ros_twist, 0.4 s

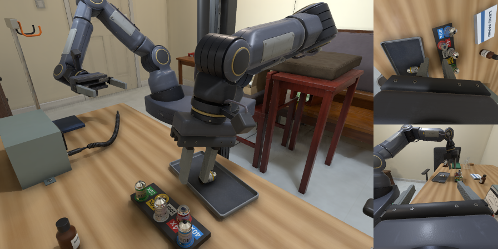R 445 -45 150, -4 100 -7, 100 4 7, 110. L 569 365 84, 21 -9 -97, 82 -52 23, 34. Camera 861 565 370, -72 -53 -45, -59 81 -1

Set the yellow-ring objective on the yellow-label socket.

right_twist: {linear: {x: 0.000, y: 0.000, z: 0.000}, angular: {x: 0.00, y: 0.00, z: 0.00}}
right_gripper: {position: 0.110}
left_twist: {linear: {x: -0.090, y: -0.014, z: -0.002}, angular: {x: -0.70, y: -0.15, z: 1.61}}
left_gripper: {position: 0.031}
